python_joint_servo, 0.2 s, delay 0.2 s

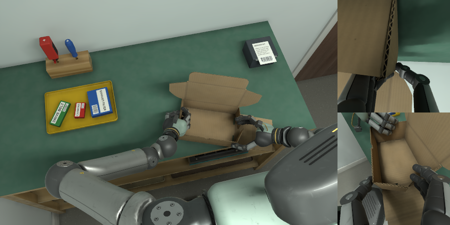R joints -13 55 -31 121 -23 -13 120, 389 -117 889, 45 67 -59, 85 -53 4, 81, tips 0 -54 145, 23 50 147, 0 45 147, -23 56 146. L joints 54 49 -111 113 22 -38 -23, 519 89 893, 71 -41 -57, 48 87 -3, 4, tips 0 11 144, 23 -13 145, 0 -10 147, -23 -5 145. Torso joints 845. Base. Camera 48 245 2004, 40 -9 -91, -22 -98 0
right.servo_j([-0.233, 0.957, -0.534, 2.119, -0.394, -0.222, 2.093])
right.gripper.move(0.081)
right.move_thumb(0.000, -0.054, 0.145)
right.move_index(0.023, 0.050, 0.147)
right.move_middle(0.000, 0.045, 0.147)
right.move_ring(-0.023, 0.056, 0.146)
left.servo_j([0.949, 0.859, -1.942, 1.972, 0.389, -0.664, -0.400])
left.gripper.move(0.004)
left.move_thumb(0.000, 0.011, 0.144)
left.move_index(0.023, -0.013, 0.145)
left.move_middle(0.000, -0.010, 0.147)
left.move_ring(-0.023, -0.005, 0.145)
torso.move(0.845)
base.move(0.000, 0.000, 0.000)

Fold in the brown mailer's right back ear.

right.servo_j([-0.226, 0.956, -0.535, 2.109, -0.407, -0.213, 2.105])
right.gripper.move(0.085)
right.move_thumb(0.000, -0.052, 0.145)
right.move_index(0.023, 0.049, 0.146)
right.move_middle(0.000, 0.049, 0.146)
right.move_ring(-0.023, 0.049, 0.146)
left.servo_j([0.938, 0.852, -1.942, 1.953, 0.397, -0.654, -0.400])
left.gripper.move(0.000)
left.move_thumb(0.000, -0.001, 0.139)
left.move_index(0.023, -0.012, 0.144)
left.move_middle(0.000, 0.001, 0.142)
left.move_ring(-0.023, 0.005, 0.141)
